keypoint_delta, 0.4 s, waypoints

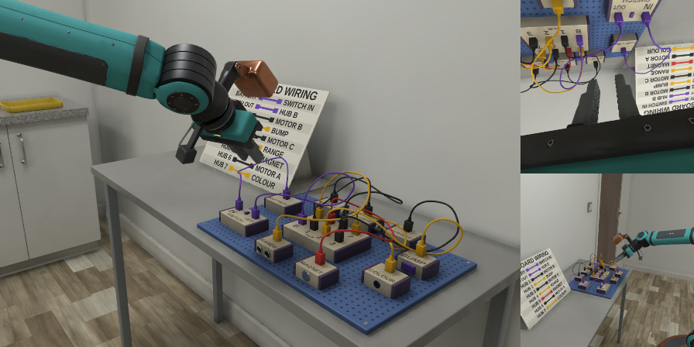R -18 239 839, 41 69 59, -82 0 58, 22. Camera 1199, 0 31 95, 100 0 0

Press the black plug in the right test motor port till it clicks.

R624497464487497516481497508
